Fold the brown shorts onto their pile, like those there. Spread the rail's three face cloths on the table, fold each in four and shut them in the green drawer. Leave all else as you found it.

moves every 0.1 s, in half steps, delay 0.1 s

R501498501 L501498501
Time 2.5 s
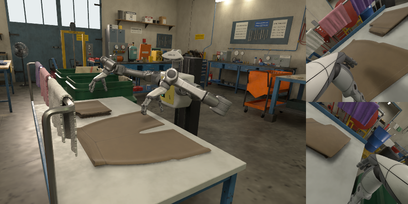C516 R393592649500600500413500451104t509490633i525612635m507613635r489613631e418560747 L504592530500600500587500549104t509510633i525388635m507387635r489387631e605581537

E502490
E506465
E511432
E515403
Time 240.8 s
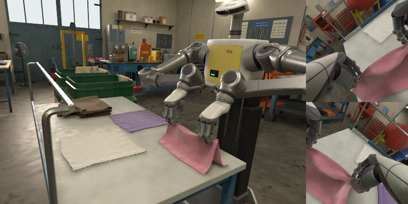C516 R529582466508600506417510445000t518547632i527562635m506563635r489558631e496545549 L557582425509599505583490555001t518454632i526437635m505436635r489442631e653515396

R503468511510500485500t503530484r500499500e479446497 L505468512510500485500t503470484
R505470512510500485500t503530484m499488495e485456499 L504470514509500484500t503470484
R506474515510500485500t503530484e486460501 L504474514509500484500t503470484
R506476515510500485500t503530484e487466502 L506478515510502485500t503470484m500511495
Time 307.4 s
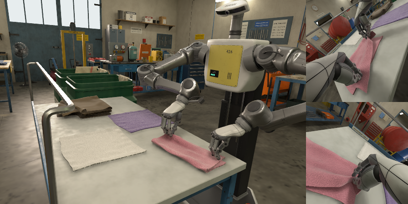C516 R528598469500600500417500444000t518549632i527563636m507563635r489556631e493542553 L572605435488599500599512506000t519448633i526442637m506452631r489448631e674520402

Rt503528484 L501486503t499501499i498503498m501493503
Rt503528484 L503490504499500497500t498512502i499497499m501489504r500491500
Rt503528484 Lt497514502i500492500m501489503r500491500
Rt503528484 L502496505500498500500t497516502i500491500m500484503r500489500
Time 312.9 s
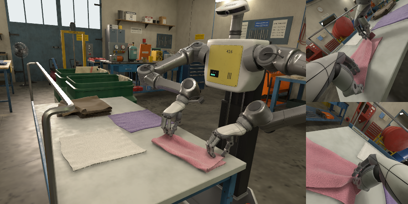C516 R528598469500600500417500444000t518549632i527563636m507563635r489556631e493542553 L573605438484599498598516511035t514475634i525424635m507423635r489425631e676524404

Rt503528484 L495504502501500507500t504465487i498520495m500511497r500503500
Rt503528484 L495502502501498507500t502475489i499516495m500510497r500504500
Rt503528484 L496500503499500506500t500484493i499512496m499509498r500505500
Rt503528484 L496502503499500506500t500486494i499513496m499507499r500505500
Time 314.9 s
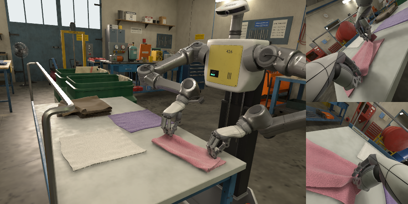C516 R528598469500600500417500444000t518549632i527563636m507563635r489556631e493542553 L571606438476597497597524510000t518453631i524437635m506439634r489440632e679529406

Rt503528484 Lt499497499
Rt503528484 Lt499497499i499506498
Rt503528484 Lt499497499
Rt503528484 Lt499497499
Rt503528484 L502508501t499497499
Rt503528484 Lt499497499
Rt503528484 Lt499497499
Rt503528484 Lt499497499
Rt503528484 L499498502t499497499
Rt503528484 L502500501t499497499
Rt503528484 L500500500500500496500t499497499
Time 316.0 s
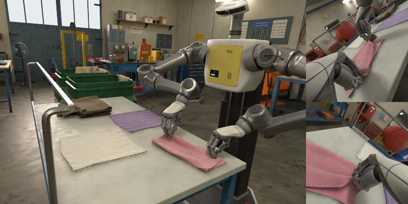C516 R528598469500600500417500444000t518549632i527563636m507563635r489556631e493542553 L571606438477597498597524511000t518453631i524437635m506439634r489441632e679528406

Rt503528484 L500494500t499497499
Rt503528484 L498490499501500494500t499497499
Rt503528484 L497486501t499496499
Rt503528484 L496484500500500496500t499496499
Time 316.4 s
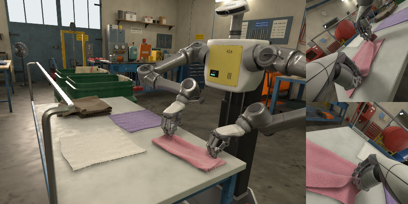C516 R528598469500600500417500444000t518549632i527563636m507563635r489556631e493542553 L570605438480598498597520511000t518454632i524438635m506439634r489441631e677526404

Rt503528484 L497484501500500496500t500496499m500501500
Rt503528484 L497484501500500496500t500496499i500506499m500501500r500501500
Rt503528484 L497486501500500496500t500495499m500501500
Rt503528484 L497490501t500495498
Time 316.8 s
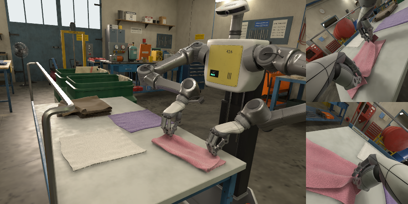C516 R528598469500600500417500444000t518549632i527563636m507563635r489556631e493542553 L570602437483598499598517511000t518454632i525438635m506440634r489442631e675523403

Rt503528484 Lt500494498i499506498m500502500r500502500
Rt503528484 Lt500494498
Rt503528484 Lt500495498
Rt503528484 Lt500494498i499507498m500501500
R499498502498498499500t503528484 L499496502t500494498
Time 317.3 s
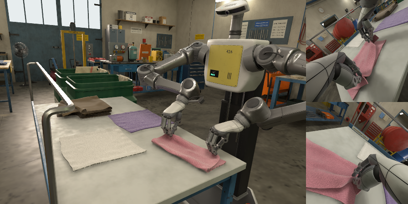C516 R528598469500600500417500444000t518549632i527563636m507563635r489556631e493542553 L570602437483599499598517511000t518453632i525439635m506442634r489444631e675522403

R497496501t503528484 L498492499t500494498
R496494500t503528484 L496486495499500497500t500495498i499505498m500501499r500501500
R494490499499498502500t503528484 L492484493t500495498
R494490499t503528484 L492484493499502497500t499505502i500501500m500501501r500503500
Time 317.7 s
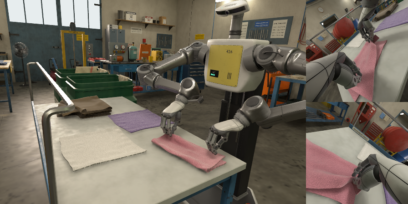C516 R527597468500600500418500443000t518549632i527563636m507563635r489556631e492541553 L568600436485599498598515511000t518451632i525441635m506443634r489444631e673520402

Rt503528484 Lt499503503i500503501m500502502r499500500
Rt503528484 L500494500
Rt503528484 Lt500502501i500502500m501500500r500499500
Rt503528484 Lt500494498i499505498m500503499
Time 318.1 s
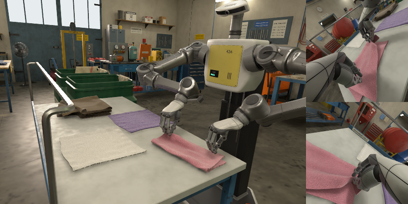C516 R526596468500600500418500443000t518549632i527563636m507563635r489556631e492541553 L568598435485599499598515510000t517456635i525443636m507444635r488445631e673518402

Rt503528484 Lt501490497i499507498m500504499
Rt503528484 Lt501486495i498508497m500505498
Rt503528484 L501496503t500493497i499503498m500499499r500496501
Rt503528484 L502496505500498500500t497512501i501488501m500488501r500483502
Rt503528484 L502494508t495531501i501471501m501469502r500471501
Rt503528484 L502494508501496498500i502469501m500468501r500469499
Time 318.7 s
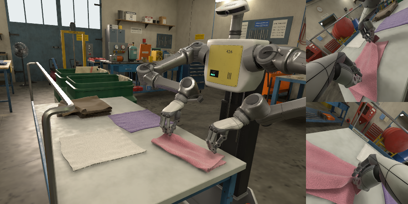C516 R526596468500600500418500443000t518549632i527563636m507563635r489556631e492541553 L568598435485599499598515511002t517457634i526438636m507439635r489435633e673519402

Rt503528484 L501494507t496526499i499480499r500480498
Rt503528484 L502496508498496499500i498489498m499489498r500490498
Rt503528484 L502496508498496499500
Rt503528484 L502496508
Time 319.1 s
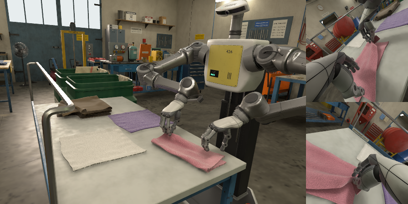C516 R526597468500600500418500443000t518549632i527563636m507563635r489556631e492541553 L569597437486599498598514513061t512488634i525411635m506410635r489409631e673519402

Rt503528484 L502498508501496498500i500499500
Rt503528484 L503500506
Rt503528484 L502502505501496498500
Rt503528484 L502504505499496497500
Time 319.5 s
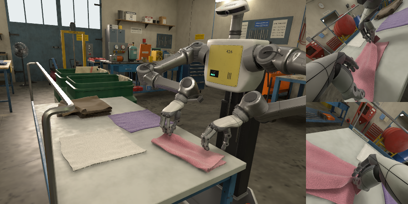C516 R526596468500600500418500443000t518549632i527563636m507563635r489556631e492541553 L569597438487599498598513516065t512490634i525409635m506409635r489408631e672520402

Rt503528484 L502506505498494499500
Rt503528484 L502508505500496500500
Rt503528484 L500508504501496498500
Rt503528484 L500510504501496498500
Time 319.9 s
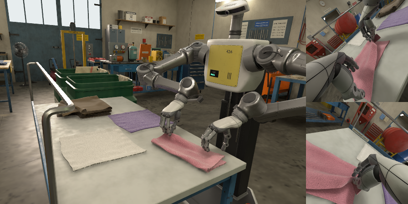C516 R526596468500600500418500443000t518549632i527563636m507563635r489556631e492541553 L569599438488599498597512519065t512490634i525409635m506409635r489408631e671523402

Rt503528484 L500510504498496499500
Rt503528484 L501512503498496499500
Rt503528484 L501510503
Rt503528484 L501510503501496498500
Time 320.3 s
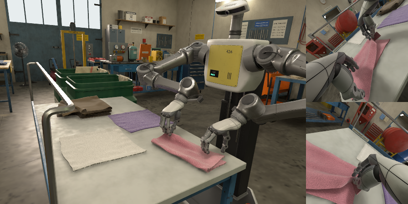C516 R526596468500600500418500443000t518549632i527563636m507563635r489556631e492541553 L569602438489599498597511522065t512490634i525409635m506409635r489408631e671526402

Rt503528484 L501508503
Rt503528484 L501508503500496500500
Rt503528484
Rt503528484 L501502503
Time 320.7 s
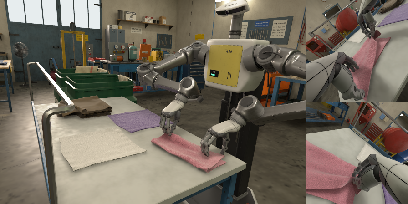C516 R526596468500600500418500443000t518549632i527563636m507563635r489556631e492541553 L569604438490599498597510524065t512490634i525409635m506409635r489408631e670527402

Rt503528484
Rt503528484
Rt503528484
Rt503528484 L499500502499500497500
Rt503528484 L497504501
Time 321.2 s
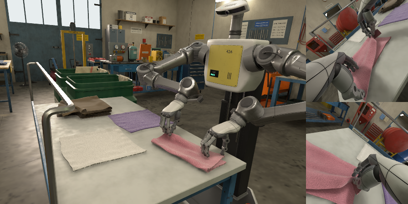C516 R526596468500600500418500443000t518549632i527563636m507563635r489556631e492541553 L569604438490599498596510524065t512490634i525409635m506409635r489408631e670528402

Rt503528484 L499506502499500497500
Rt503528484 L499506502
Rt503528484
Rt503528484 L501502503500500500500
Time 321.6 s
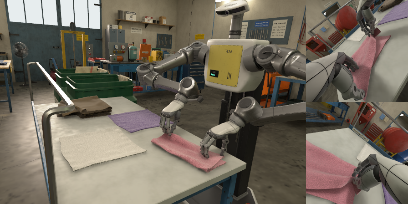C516 R526596468500600500418500443000t518549632i527563636m507563635r489556631e492541553 L569606438492600497597509524065t512490634i525409635m506409635r489408631e669529402

Rt503528484 L501504503
Rt503528484
Rt503528484
Rt503528484
Rt503528484
Rt503528484
Rt503528484 Lt500499500m500500501
Rt503528484
Rt503528484 Li500501500r500501500
Rt503528484 L499502502t500497500m500501500r500503500
Rt503528484 L497502501501500503500t500491500i500505500m500503499r500506500
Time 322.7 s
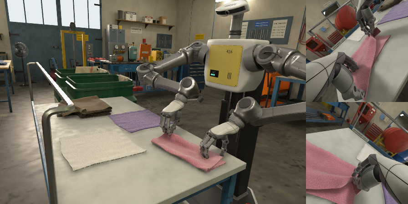C516 R526596468500600500418500443000t518549632i527563636m507563635r489556631e492541553 L569606438492600498597508524064t512490634i525409635m506409636r489409631e669529402

Rt503528484 L496502500t501481499i500510500m500506499
Rt503528484 Lt502470495i499516498m500509498r500504500
Rt503528484 L496502500t503467492i499520497m500511498r500505500
Rt503528484 L496500500500500504500t501480495m500510499r500507500
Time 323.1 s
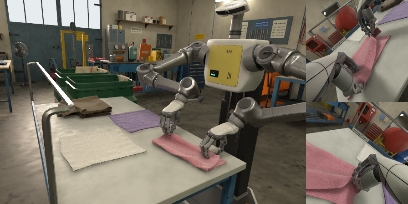C516 R526597468500600500418500443000t518549632i527563636m507563635r489556631e492541553 L568606438492600498597509524033t516468632i524421634m506416634r489415631e668529402

Rt503528484 L496500503t499494498i500507499m500506500r500505500
Rt503528484 L498500504t497509503i500499501m500502501r500504500
Rt503528484 L497500501499500502500t496521505i501491502m500496502r500499500
Rt503528484 L496500500t496522505i501490502r500498500
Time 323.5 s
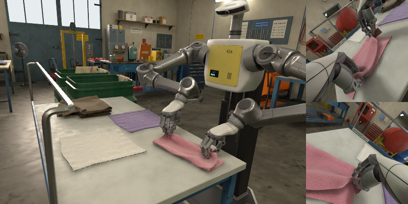C516 R526596468500600499418500443000t518549632i527563636m507563635r489556631e492541553 L567606438489599498596511524023t516464631i524427634m506423634r489421631e669530402

Rt503528484 Li501490501m500495501
Rt503528484 Lt498512502i501493501m500496501
Rt503528484 Lt498510501
Rt503528484 Lt498510501
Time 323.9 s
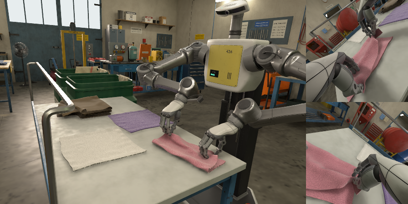C516 R526596468500600499418500443000t518549632i527563636m507563635r489556631e492541553 L566606438489599498596511524043t514477634i525417636m506418636r489419631e668530402

Rt503528484 Li500499500
Rt503528484 Lt499508501
Rt503528484 Li499502500
R503500499500498500500t503528484 Lm500501500
R506502497t503528484
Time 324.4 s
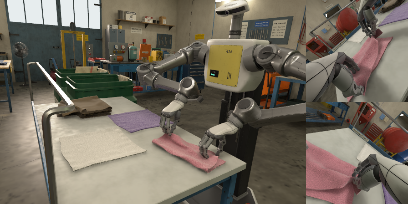C516 R526597468500600500418500443000t518549632i527563636m507563635r489556631e492541553 L566605438489599498596511524047t513480634i525418636m506417636r489419631e668530402

R510504494500496500500t503528484 Lt499506500i500501500
R515506492500494500500t503528484 L504504502
R515506492500494500500t503528484
R512504495500494500500t503528484 Lm500501499
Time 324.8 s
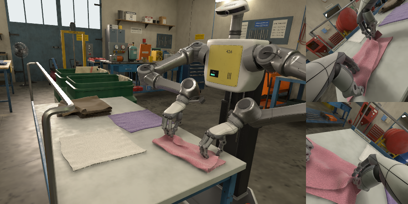C516 R529598466500600500420500440000t518549632i527564636m507563635r489556631e493542551 L566605438489599498596511524047t513482634i525418636m506418636r489419631e668530402

R506502497t503528484 Lt499504500
Rt503528484 Lt499503500
Rt503528484 L501504503t500501500i500502499r500501500
Rt503528484 Lt500494500i500505499m500501500r500505500
Rt503528484 L501502503499500502500t501489499i500507499m500503500r500506500
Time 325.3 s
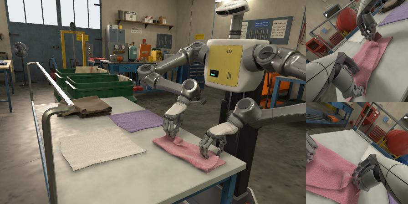C516 R530598465500600500421500438000t518549632i527564636m507563635r489556631e494542551 L566606438489599498596511524046t513482634i525420635m506419635r489419631e668530402

Rt503528484 Lt501488499
Rt503528484 L501504503t500492499i500504500m500503500r500504500
Rt503528484 L501502503t500497500i500503500m500503500r500504500
Rt503528484 Lt499500500m500503500r500504500
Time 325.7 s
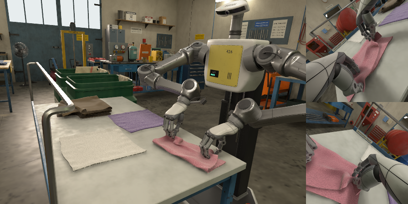C516 R530598465500600500421500438000t518549632i527564636m507563635r489556631e494542551 L566606438489599497596512524031t515471633i525425635m506422635r489426631e669530402

Rt503528484 L501500503499500502500t499501500r500503500
Rt503528484 L503500504499500506500m500502500r500503500
Rt503528484 L506500506496500512500t499502500
Rt503528484 L508500507494500515500t499503501
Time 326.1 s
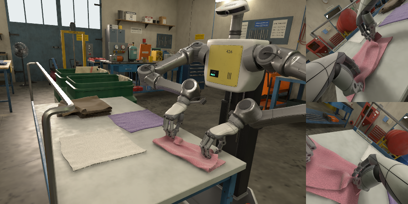C516 R530598465500600500421500438000t518549632i527564636m507563635r489556631e494542551 L566606438487599497596513524029t515471633i525427635m506424635r489429631e670531403

Rt503528484 L508502507497500514500
Rt503528484 L508502507498500512500
Rt503528484 L507504504498500508500
Rt503528484 Lt499507501i500496500m500498500r500492500
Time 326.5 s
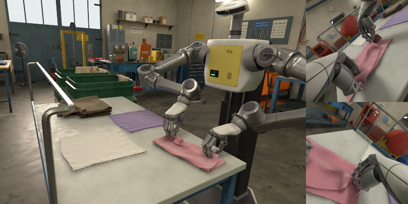C516 R530598465500600500421500438000t518549632i527564636m507563635r489556631e494542551 L568605438477597494594524523027t515469633i525427635m506425635r489431631e675534406

Rt503528484 L504504497499502502500t498512501i500492500m500494500r500488500
Rt503528484 L499498502500500500500t497515502i500492501
Rt503528484 Lt497516502
Rt503528484 Lt498515501
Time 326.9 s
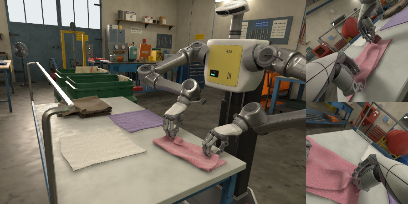C516 R530598465500600500421500438000t518549632i527564636m507563635r489556631e494542551 L568605438476597494594524523040t514475634i525420635m506420635r489419631e675533406

Rt503528484
Rt503528484 Lt498512500
Rt503528484
Rt503528484
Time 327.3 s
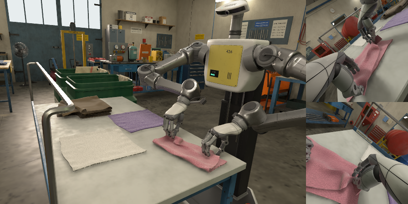C516 R530598465500600500421500438000t518549632i527564636m507563635r489556631e494542551 L568605438477597494594524523046t513481633i525419636m506419635r489419631e675533405

Rt503528484 L504504502
Rt503528484 Lt499508501
Rt503528484
Rt503528484
Rt503528484 L504502500t499507501
Rt503528484 L506502497500502500500
Rt503528484 L507504495t499506501
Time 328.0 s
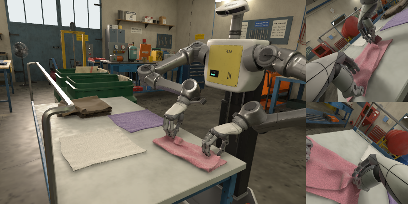C516 R530598465500600500421500438000t518549632i527564636m507563635r489556631e494542551 L568604438477597494594524523047t513482634i525419636m506419635r489419631e676532405

Rt503528484 L507504492499504502500t499505501
Rt503528484 L509504491499504502500t499504501
Rt503528484 L511504488499504502500t499503501
Rt503528484 L509504487500504500500t499503500
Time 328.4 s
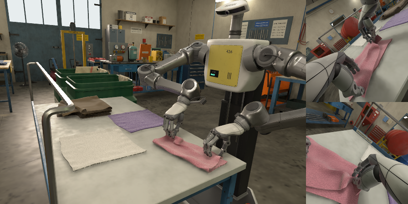C516 R530598465500600500421500438000t518549632i527564636m507563635r489556631e494542551 L570604437477597495595524521047t513482635i525419636m506419635r489419631e678529406

Rt503528484 L509504487500506500500
Rt503528484 L509504487499506502500
Rt503528484 L511504488t499504500
Rt503528484 L511504488499504502500
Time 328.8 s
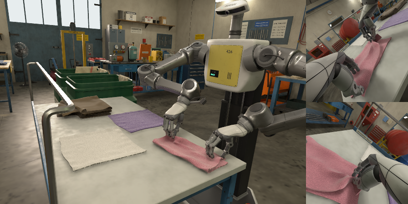C516 R530598465500600500421500438000t518549632i527564636m507563635r489556631e494542551 L571604434477597496596524517045t513481635i525419636m506419635r489419631e680526406

Rt503528484 L510504490500506500500t499504500
Rt503528484 L507504490
Rt503528484 L507504490499504502500
Rt503528484 L507502492t499505500
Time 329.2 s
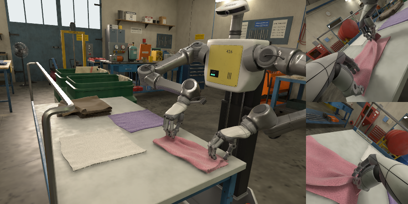C516 R530598465500600500421500438000t518549632i527564636m507563635r489556631e494542551 L573605432477597496596523515044t514479634i525419636m506419635r489419631e682524406

Rt503528484 L506504494
Rt503528484
Rt503528484
Rt503528484 Lt499505500
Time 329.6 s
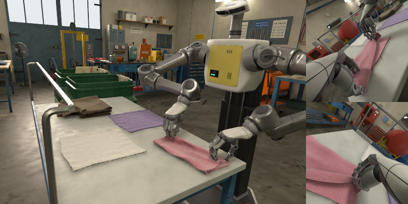C516 R530598465500600500421500438000t518549632i527564636m507563635r489556631e494542551 L574605430476597496596524514044t514479634i525419636m506419635r489419631e683523406

Rt503528484
Rt503528484 L500502500500500500500
Rt503528484 L499504502502500496500
Rt503528484 L497504501502502492500
Rt503528484 L497504501502500488500t499505501
Rt503528484 L497504501502500488500
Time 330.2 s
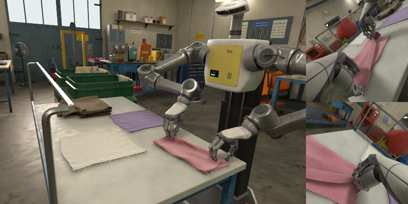C516 R530598465500600500421500438000t518549632i527564636m507563635r489556631e494542551 L574605430480598498597520513044t514479633i525419636m506419635r489419631e681522405

Rt503528484 L499504502501500489500
Rt503528484 L499502502500500491500
Rt503528484
Rt503528484
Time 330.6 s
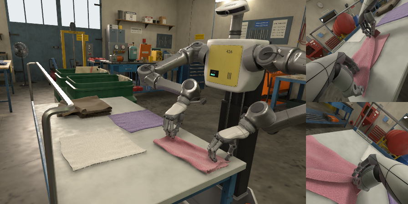C516 R530598465500600500421500438000t518549632i527564636m507563635r489556631e494542551 L573605430488599499598512514045t513480634i525419636m506419635r489419631e676519403

Rt503528484
Rt503528484 L502502501
Rt503528484
Rt503528484
Rt503528484
Rt503528484
Rt503528484
Rt503528484 L501502503500500500500t499503501
Rt503528484 L501504503501500498500
Rt503528484 L501504503499500497500
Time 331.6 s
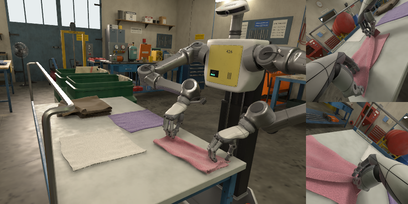C516 R530598465500600500421500438000t518549632i527564636m507563635r489556631e494542551 L573605430489599499598511514045t514480635i525419636m506419635r489419631e676519403

Rt503528484
Rt503528484 L502504501500500500500t499504500
Rt503528484
Rt503528484 Lt500499500i500502500m500502501r500502500
